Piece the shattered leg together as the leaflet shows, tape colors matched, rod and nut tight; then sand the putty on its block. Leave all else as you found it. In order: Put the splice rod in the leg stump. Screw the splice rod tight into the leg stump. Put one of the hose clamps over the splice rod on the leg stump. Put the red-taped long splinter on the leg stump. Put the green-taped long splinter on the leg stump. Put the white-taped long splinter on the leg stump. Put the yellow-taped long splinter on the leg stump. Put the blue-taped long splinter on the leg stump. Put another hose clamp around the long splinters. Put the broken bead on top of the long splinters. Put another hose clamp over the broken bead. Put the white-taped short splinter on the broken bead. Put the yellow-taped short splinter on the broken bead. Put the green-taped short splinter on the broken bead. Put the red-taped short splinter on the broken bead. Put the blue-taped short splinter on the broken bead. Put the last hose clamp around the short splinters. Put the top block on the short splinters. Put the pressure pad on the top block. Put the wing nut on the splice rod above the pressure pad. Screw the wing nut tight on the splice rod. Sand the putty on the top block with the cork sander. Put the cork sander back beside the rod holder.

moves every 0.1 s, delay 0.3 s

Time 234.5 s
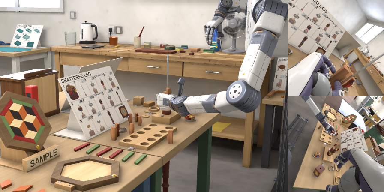C513 R595552800500600500428500431068t515508625i523597627m505586626r490540562l478540556e691509815 L530610719526514596597500474011t517472606i518437609m506456568r490459560l478460554e590583606

Rr500501501l500499501
R496499498499500501500t499512501i500493500m500490500r500501502l501499502
R487497491497499503500t500516501i501491500m500488500l501499501
R477494484494498505500i501491499m500488500
R469491478491497507500t500509499i500492499m500488500
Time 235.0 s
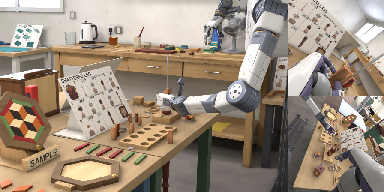C513 R595552800500600500428500431096t515488623i523601626m506606625r490540565l478540559e691509815 L530610719526514596597500474011t517472606i518437609m506456568r490459560l478460554e590583606

R464489474488497508500t500513500i500489500m500488500e474507518
R462488472486498508500t500514500i500488500m500488500e470507519
R463488471486499508500t500512500i500488500m500488500e469504517
R464487469486499507500t500509500i500488500m500488500e468503516
R466486468485499506500t500499500i500499500m500499500r500500499
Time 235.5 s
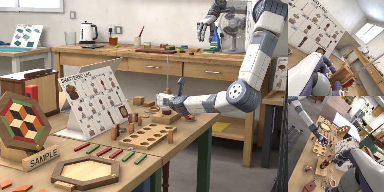C513 R580548789490598485431482430057t515512624i524584626m506584625r490540566l479539559e682511822 L530610719526514596597500474011t517472606i518437609m506456568r490459560l478460554e590582606

R467486467484499505500t500506499i500497499m500497499r500500498l500500499
R467488465483499503500t500503500i500497500m500496500r499500500l500500501
R469489463483499501500i500495500m500495500r500500501l500500501
R472489460483499499500t500501500i500499500m500499500r500500501
R476491457483497496500t500509498i499496499m500496499r500500498l500500498
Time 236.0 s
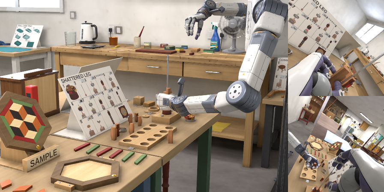C513 R562541771481589459436457437036t515522624i524573625m506574625r490540565l479539559e665512831 L530610719526514596597500474011t517472606i518437609m506456568r490459560l478460554e590583606

R480493455483495494500t500502500i500499500m500499500r500500499l500500499
R485495453483494492500t500505499i500497499m500497499r500500498l500500499
R490496452484493490500t500495501i500501501m500501501r500500501l500500501e451500500
R493496451484492489500e449501496
R496496451485492488500
